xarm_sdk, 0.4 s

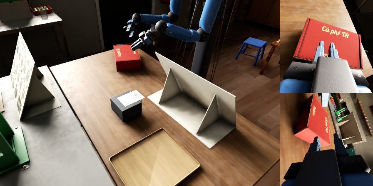R 544 -87 134, 56 80 -22, 38 -1 93, 41. L 595 131 123, 78 -21 -59, -16 -98 13, 17. Base. Camera 984 1235 676, -29 -72 -63, -93 37 0
right.set_servo_cartesian([544.3, -86.7, 133.7, 103.3, -18.0, 141.0])
right.set_gripper_position(374)
left.set_servo_cartesian([594.9, 131.3, 123.4, 167.8, -52.8, 0.4])
left.set_gripper_position(156)
base.move(0.0, 0.0, 0.0)

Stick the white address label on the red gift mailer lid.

right.set_servo_cartesian([536.9, -90.8, 140.2, 103.3, -18.0, 141.0])
right.set_gripper_position(446)
left.set_servo_cartesian([610.1, 185.9, 132.0, 151.2, -56.3, 28.0])
left.set_gripper_position(258)
